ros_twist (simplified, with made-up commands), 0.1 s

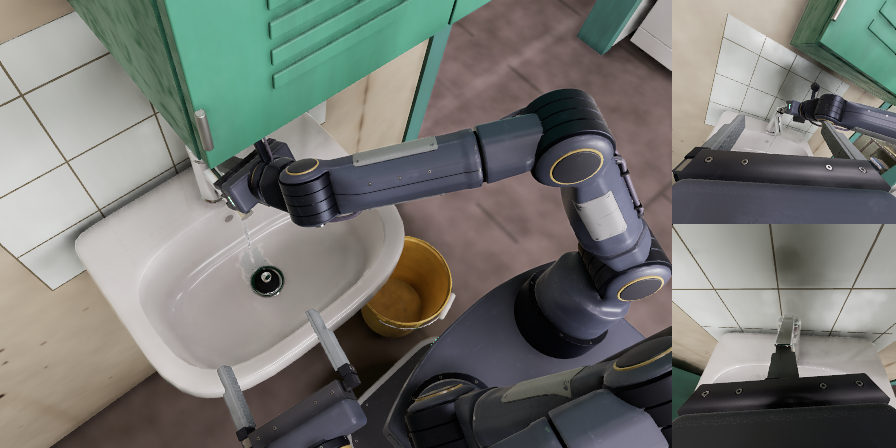R 577 195 1123, 81 9 -58, 10 -99 0, 0. L 276 336 1235, 97 -25 -7, -21 -91 37, 110. Camera 128 414 1862, 31 -34 -89, -67 -74 5

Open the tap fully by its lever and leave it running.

right_twist: {linear: {x: 0.016, y: 0.006, z: 0.019}, angular: {x: 0.00, y: 0.00, z: 0.00}}
right_gripper: {position: 0.000}
left_twist: {linear: {x: 0.000, y: 0.000, z: 0.000}, angular: {x: 0.00, y: 0.00, z: 0.00}}
left_gripper: {position: 0.110}
